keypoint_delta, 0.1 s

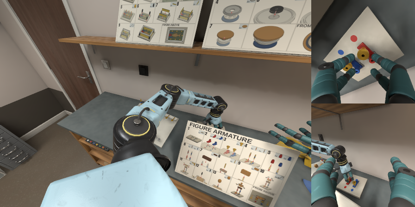R 512 318 245, -10 8 99, 100 0 10, 112, tips 19 -66 131, 19 66 131, -19 66 131, -19 -66 131. L 383 575 459, 17 98 5, -47 4 88, 34, tips 19 25 131, 19 -25 131, -19 -25 131, -19 25 131. Base. Head 72 38. Camera 655, 0 62 78, 100 0 0

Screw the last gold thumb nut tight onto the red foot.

R500500500t500500500i500500500m500500500r500500500 L500506495469499499505500546i500500500m500500500
